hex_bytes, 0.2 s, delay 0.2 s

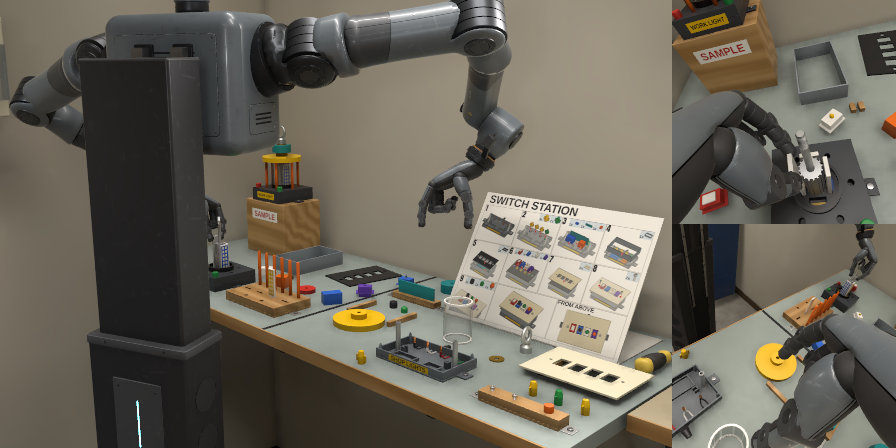R 224 338 1552, -8 95 -31, -91 5 42, 53, tips 17 -1 124, 28 94 125, 6 44 75, -13 40 66. L -323 457 1954, 25 93 -25, -50 -10 -86, 7, tips 17 -31 124, 25 -63 125, 6 -45 64, -14 -43 56. Base. Camera 581, 0 21 98, 100 1 0

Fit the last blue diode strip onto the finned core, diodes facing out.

8008008008008008007188008008008008008008008008008008008007FD7FE805800800800FFF800800800800800800800800800800800800800800800
